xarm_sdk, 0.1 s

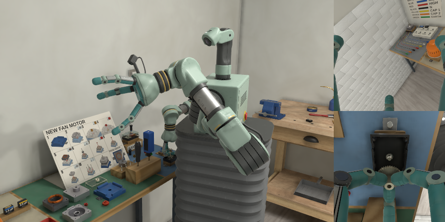R 337 -206 53, 0 -1 -100, -70 71 -1, 8, tips 0 -12 132, 11 5 132, -11 6 132. L 205 620 564, 74 60 -29, 63 -77 0, 142, tips 0 82 147, 71 -41 147, -71 -41 147. Base. Camera -266 1358 793, 35 -89 -28, -93 -37 0
right.set_servo_cartesian([336.8, -206.4, 52.6, -179.6, 0.0, -135.5])
right.set_gripper_position(50)
right.move_thumb(0.0, -12.2, 131.6)
right.move_index(10.7, 5.4, 131.9)
right.move_middle(-10.8, 5.9, 131.7)
left.set_servo_cartesian([204.7, 620.1, 564.1, 179.9, -73.0, 39.3])
left.set_gripper_position(850)
left.move_thumb(0.0, 82.0, 146.6)
left.move_index(71.1, -41.0, 146.5)
left.move_middle(-71.1, -41.1, 146.5)
base.move(0.0, 0.0, 0.0)

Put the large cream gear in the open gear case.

right.set_servo_cartesian([336.8, -206.1, 44.6, -179.6, 0.0, -135.5])
right.set_gripper_position(0)
right.move_thumb(0.0, -8.1, 129.4)
right.move_index(4.6, 1.9, 128.0)
right.move_middle(-4.3, 2.5, 127.6)
left.set_servo_cartesian([204.7, 620.1, 564.1, 180.2, -73.0, 39.0])
